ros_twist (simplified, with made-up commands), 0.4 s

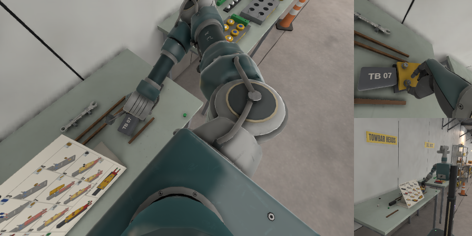R 401 -121 88, -1 -1 -100, 96 -30 0, 13, tips 15 27 125, 15 67 125, 6 44 74, -10 40 66, -22 39 60. Base. Head -49 69. Camera 90 -46 641, 23 -27 -93, -76 -65 0

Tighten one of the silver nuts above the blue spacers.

twist: {linear: {x: 0.001, y: 0.001, z: -0.028}, angular: {x: 0.00, y: 0.00, z: 0.00}}
gripper: {position: 0.013}
thumb: {thumb_x: 0.000, thumb_y: 0.000, thumb_z: 0.000}
index: {index_x: 0.000, index_y: 0.000, index_z: 0.000}
middle: {middle_x: 0.000, middle_y: 0.000, middle_z: 0.000}
ring: {ring_x: 0.000, ring_y: 0.000, ring_z: 0.000}
little: {little_x: 0.000, little_y: 0.000, little_z: 0.000}
cmd_vel: {linear: {x: 0.000, y: 0.000}, angular: {z: 0.000}}
head: {pan: 0.00, tilt: 0.00}
